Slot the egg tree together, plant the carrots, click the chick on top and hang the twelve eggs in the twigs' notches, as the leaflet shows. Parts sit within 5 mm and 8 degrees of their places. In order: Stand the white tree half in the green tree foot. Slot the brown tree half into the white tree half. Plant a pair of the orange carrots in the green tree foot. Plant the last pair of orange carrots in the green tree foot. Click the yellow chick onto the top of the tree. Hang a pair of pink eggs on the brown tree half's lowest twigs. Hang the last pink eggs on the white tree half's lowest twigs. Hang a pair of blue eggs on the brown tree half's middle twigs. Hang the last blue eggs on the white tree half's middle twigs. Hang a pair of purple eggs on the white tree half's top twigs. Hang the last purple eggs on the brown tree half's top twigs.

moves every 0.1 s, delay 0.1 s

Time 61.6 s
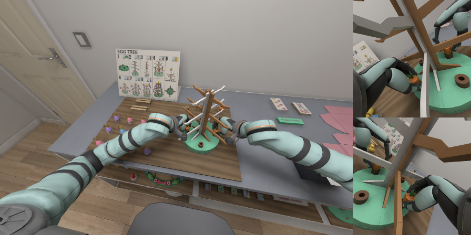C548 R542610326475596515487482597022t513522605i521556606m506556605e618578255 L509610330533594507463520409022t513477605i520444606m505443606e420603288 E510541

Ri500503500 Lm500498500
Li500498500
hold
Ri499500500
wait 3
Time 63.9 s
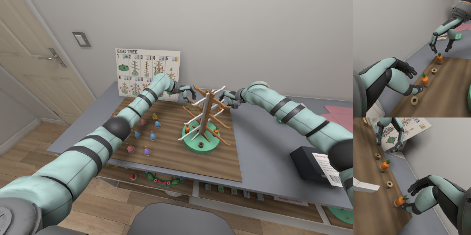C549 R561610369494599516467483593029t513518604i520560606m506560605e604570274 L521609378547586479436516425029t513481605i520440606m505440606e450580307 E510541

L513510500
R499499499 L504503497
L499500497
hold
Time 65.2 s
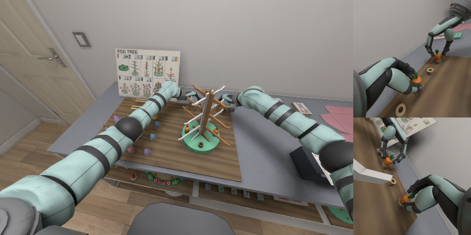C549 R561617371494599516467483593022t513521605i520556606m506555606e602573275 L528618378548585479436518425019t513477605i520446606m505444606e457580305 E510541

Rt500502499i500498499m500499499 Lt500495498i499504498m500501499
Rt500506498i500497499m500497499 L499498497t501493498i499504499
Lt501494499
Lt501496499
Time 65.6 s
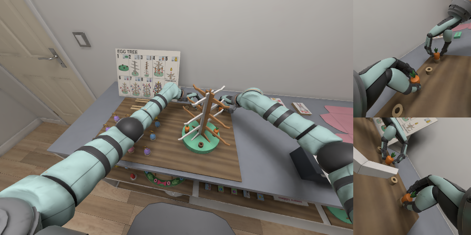C549 R561617371495599516467483593017t513524604i520554605m506554605e602573275 L528618377548585479436518425017t512475604i520446606m505445605e457580305 E510541

hold
hold
hold
L498497497
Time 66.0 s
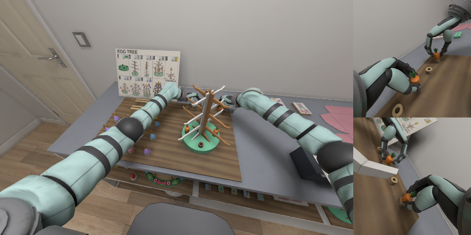C549 R561617371495599516467483593017t513524604i520554605m506554605e601573275 L528618377548585479436518425017t512476604i520446606m505445605e457580305 E510541

L498497496
hold
hold
hold
R499488498 L499488498
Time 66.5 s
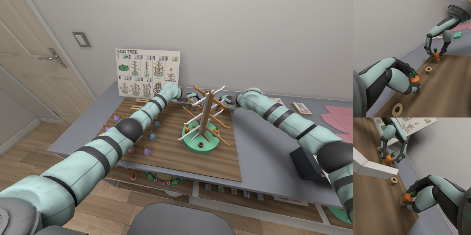C549 R561617371495599516467483593017t513524604i520554605m506554605e602573275 L528618377548585479436518425017t512476604i520446606m505445605e457581305 E510541

R499476496 L499479497500501500500
R501468487499501498500 L496481493502507499500
R502463478498502496500 L492487487503512497500
R501458472498503495500 L490490479502515497500
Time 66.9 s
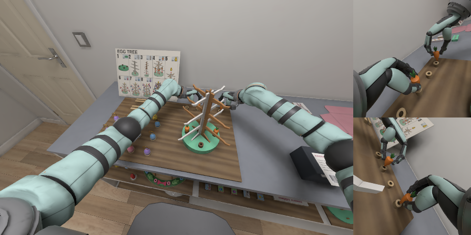C549 R561607367497599516468484593017t513524604i520554605m506554605e607567273 L527612375547585477431520430017t512476604i520446606m505445605e454581306 E510541

R500456468497503494500 L490491473502517497500
R499456466496503494500 L492491469501518498500
R498457466496503494500 L497492465499519500500
R497457466496503493500 L502492464498519501500t502495499i499505499m500501500
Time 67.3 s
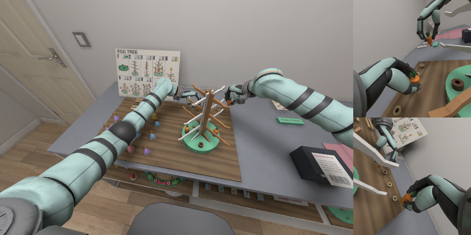C549 R562589353506599512471490595017t513524604i520554605m506554605e614555269 L524609363543584468416523450017t512476604i520446606m505445605e449585304 E510541

R495458465495503493500t501504499i499497499 L505491465499518502500
R492459464494503493500 L507491467499518502500
R489460464494504493500 L508493470499518501500
R486461464493504493500 L506495479499515500500
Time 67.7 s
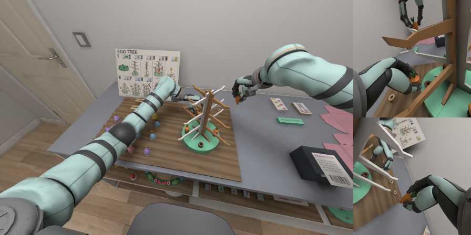C548 R560571338517598506475499597017t513523604i520554605m506553605e615540267 L526606349530585457406521474017t513476604i520446606m505446605e451585304 E510541

R482463463492503493500 L503497489500511500500
R477467463492503493500 L501498495500506500500t501495499
R473470463492504494500 Lt500496499i500504499
R468476462492504494500
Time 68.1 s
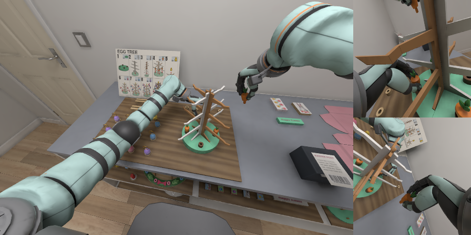C548 R552557322527596495481511598017t513523604i520554605m506553605e609522268 L528605345524585453403521488017t513476604i520446606m505446605e454583305 E510541

R463483463492505495500
R460496467494506497500 Lt501496499
R460510472497506499500
R466526480502506503500
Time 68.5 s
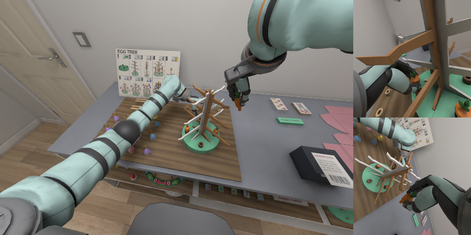C548 R536553307532594484489520597017t513523604i520554605m506553605e595508272 L528605345524585453403521488017t512476604i520446606m505446605e454583305 E510541

R473538490507507506500
R482545498510507508500
R489549503511506509500e499532519
R494550506512505510500e502540518
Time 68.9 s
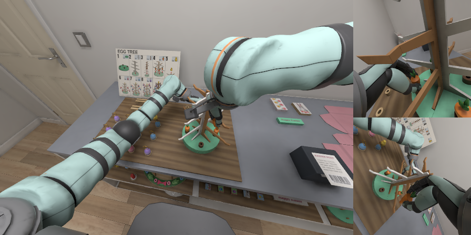C548 R526571304522597492498509600017t513523604i520554605m506553605e590516280 L528605345524585453403521487017t513476604i520446606m505446605e454583305 E510541

R496550508514505509500e501544516
R498550509514506509500
R499549509513506509500
R500541507511505507500
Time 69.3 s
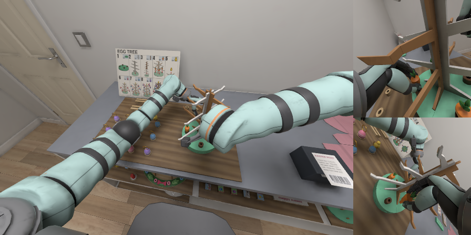C548 R524594309509599510507490599017t513523604i520554605m506553605e589534286 L528605345524585453403521487017t513476604i520446606m505446605e454583305 E510541

R500529505508504505500
R500515502505502503500
hold
R500499499 L499498498
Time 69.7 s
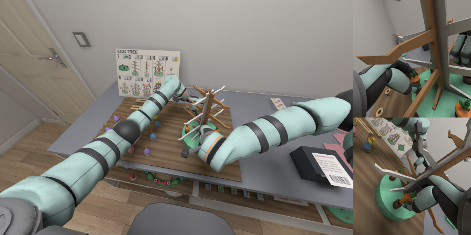C549 R523605311503598519513481597017t513523604i520554605m506553605e589542287 L528605345524585453403521487017t513476604i520446606m505446605e454583305 E510541

hold
Rt500504500m499497499
hold
hold
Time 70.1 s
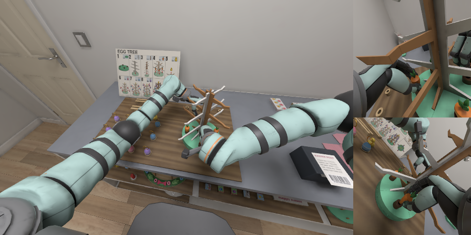C548 R524605311503598519513481597017t513523604i520553605m505553605e589542287 L528605345524585453403521487017t513476604i520446606m505446605e454583305 E510541

hold
L500499499
hold
hold
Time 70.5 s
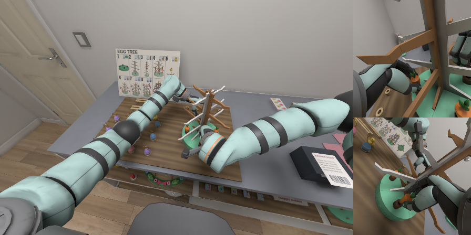C548 R524605311503598519513481597017t513523605i520553605m505552605e589542287 L528606345524585453403521487017t513476604i520446606m505446605e454583305 E510541

hold
R500500500498501499500 L500500500500500501500
R500502501497501498500 L499503501
R500505501498500498500t499505499i500498500 L499505500
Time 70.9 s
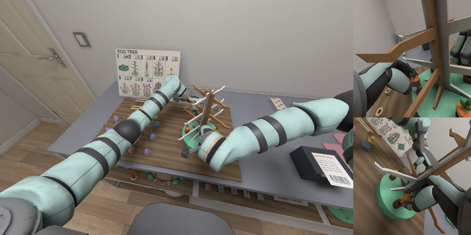C548 R524605312505598517513483598017t513523605i520553605m505552605e589542288 L528607345523585453403520487017t513476604i520446606m505446605e455582305 E510541

R500507499 L499506499
R500508498 L499507498
R500507499t500506499i500496500 L500507498
R500503499t500505499i500497499
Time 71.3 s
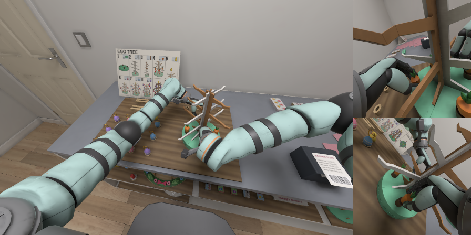C548 R524609312506599516513483598017t512523605i520553606m505552605e588545288 L528610345523585453403520487017t513476604i520446606m505446605e455583304 E510541

Rt500504499
L499499499
R499499499
hold
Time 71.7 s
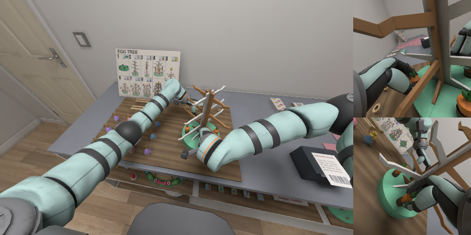C548 R524610312506599516513483598017t512523605i520553605m505552605e588545288 L528611346523585453403520487017t513476604i521446606m505446605e455583304 E510541

hold
Ri499498500m500499500 Lt501497500
Rt500501500i500499500 Lt500499500i500501500
Rt500499500i500501500m500501500 Lt500501500i500499500m500499500
Rt500498500m500501500 L500498498500501500500t500501500i500498500m500498500
